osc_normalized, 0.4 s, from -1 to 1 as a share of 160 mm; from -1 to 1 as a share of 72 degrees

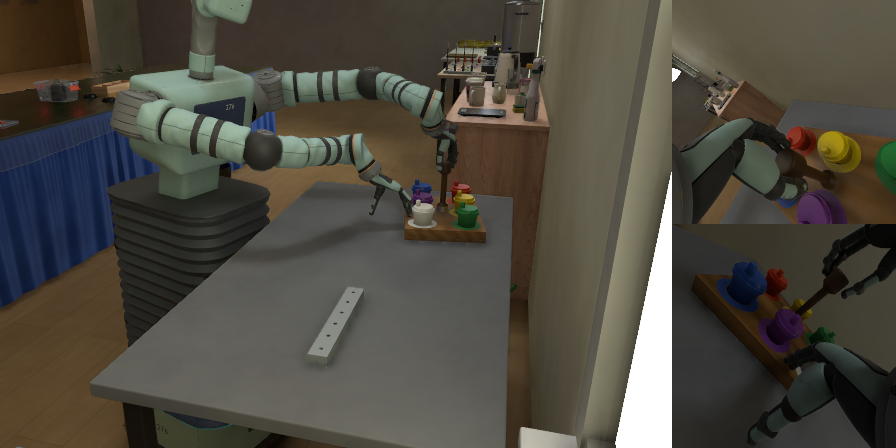R 517 223 43, 3 1 -100, 88 47 3, 81, tips 13 -10 103, 18 89 104, 3 90 105. L 621 330 164, 0 0 -100, -5 -100 0, 42, tips 13 -12 104, 20 -67 105, 6 -66 105. Base. Camera 1241 -1113 575, -52 78 -35, 83 56 0

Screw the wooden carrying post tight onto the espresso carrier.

[0.000, 0.000, 0.000, 0.000, 0.000, 0.000, -1.00, 0.000, 0.000, 0.000, 0.000, 0.000, 0.000, 0.000, 0.000, 0.000, -0.005, 0.002, -0.003, 0.000, 0.000, -0.028, 0.70, 0.001, -0.060, 0.001, -0.003, 0.065, 0.001, -0.003, 0.061, 0.001, 0.000, 0.000, 0.000]
